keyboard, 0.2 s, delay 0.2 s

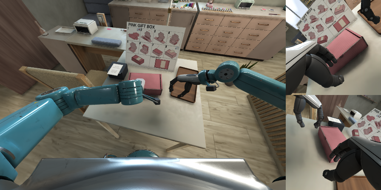R 175 416 297, -27 94 -20, -66 -3 75, 36, tips 15 21 124, 21 72 125, 4 72 125. L -12 415 287, 0 100 9, -7 9 -99, 38, tips 15 -20 124, 21 -73 125, 4 -73 125. Base. Head 0 56. Camera 1321, 0 83 56, 100 0 0

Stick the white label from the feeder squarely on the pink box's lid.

L> a12 f5 w23 i5 q5 l1
